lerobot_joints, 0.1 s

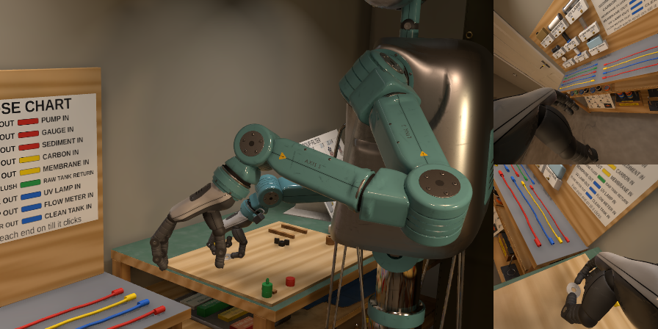R joints 19 7 -38 78 -3 -55 33, 474 -80 53, 0 0 -100, 99 13 0, 12, tips 18 27 107, 18 63 109, 6 45 65. L joints -49 40 52 137 42 -73 34, 246 500 278, 0 1 -100, -87 -50 0, 77, tips 15 -1 124, 24 -93 126, 7 -93 126. Torso joints 488. Base. Camera -258 1374 658, 42 -89 -21, -90 -43 3
{"right_j1.pos": 18.6, "right_j2.pos": 7.2, "right_j3.pos": -37.6, "right_j4.pos": 77.9, "right_j5.pos": -3.5, "right_j6.pos": -54.9, "right_j7.pos": 33.4, "right_grip.pos": 12, "right_thumb_x.pos": 17.8, "right_thumb_y.pos": 27.1, "right_thumb_z.pos": 106.7, "right_index_x.pos": 17.8, "right_index_y.pos": 63.5, "right_index_z.pos": 108.8, "right_middle_x.pos": 6.3, "right_middle_y.pos": 44.5, "right_middle_z.pos": 65.0, "left_j1.pos": -49.3, "left_j2.pos": 40.4, "left_j3.pos": 51.6, "left_j4.pos": 137.0, "left_j5.pos": 41.8, "left_j6.pos": -73.1, "left_j7.pos": 34.4, "left_grip.pos": 80, "left_thumb_x.pos": 15.4, "left_thumb_y.pos": -1.1, "left_thumb_z.pos": 124.4, "left_index_x.pos": 24.2, "left_index_y.pos": -92.7, "left_index_z.pos": 125.7, "left_middle_x.pos": 6.6, "left_middle_y.pos": -93.2, "left_middle_z.pos": 125.5, "t1.pos": 488.0, "forward.pos": 0.0, "left.pos": 0.0, "turn_left.pos": 0.0}

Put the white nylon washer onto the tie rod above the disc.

{"right_j1.pos": 13.5, "right_j2.pos": 12.9, "right_j3.pos": -35.2, "right_j4.pos": 89.5, "right_j5.pos": -5.6, "right_j6.pos": -62.0, "right_j7.pos": 40.3, "right_grip.pos": 0, "right_thumb_x.pos": 17.5, "right_thumb_y.pos": 29.4, "right_thumb_z.pos": 105.2, "right_index_x.pos": 18.7, "right_index_y.pos": 58.3, "right_index_z.pos": 106.9, "right_middle_x.pos": 6.3, "right_middle_y.pos": 44.6, "right_middle_z.pos": 64.9, "left_j1.pos": -49.3, "left_j2.pos": 40.3, "left_j3.pos": 51.6, "left_j4.pos": 137.0, "left_j5.pos": 41.8, "left_j6.pos": -73.1, "left_j7.pos": 34.3, "left_grip.pos": 80, "left_thumb_x.pos": 15.4, "left_thumb_y.pos": -1.2, "left_thumb_z.pos": 124.5, "left_index_x.pos": 24.1, "left_index_y.pos": -93.5, "left_index_z.pos": 125.6, "left_middle_x.pos": 6.6, "left_middle_y.pos": -93.1, "left_middle_z.pos": 125.5, "t1.pos": 487.9, "forward.pos": 0.0, "left.pos": 0.0, "turn_left.pos": 0.0}
